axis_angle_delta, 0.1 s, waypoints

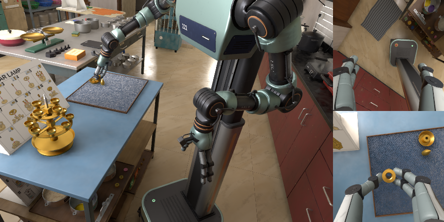R 355 -574 941, 25 -23 -94, -66 -75 1, 18, tips 0 -19 145, 12 18 147, -12 15 146. L 203 236 981, 0 0 -100, -1 -100 0, 126, tips 0 75 145, 12 -74 147, -12 -74 147. Base. Camera 571 646 1526, -41 -73 -55, -90 43 10

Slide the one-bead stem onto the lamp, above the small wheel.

right position: 5.6 6.8 3.3; rotation: 0.04 -0.01 1.00 13.2; gripper: 0.4; thumb: 0.0 1.0 -0.4; index: 0.0 -0.9 -0.3; middle: 0.0 -0.7 -0.3
left position: 0.0 0.0 0.0; rotation: -0.20 0.52 0.83 0.6
base: 0.0 0.0 0.0
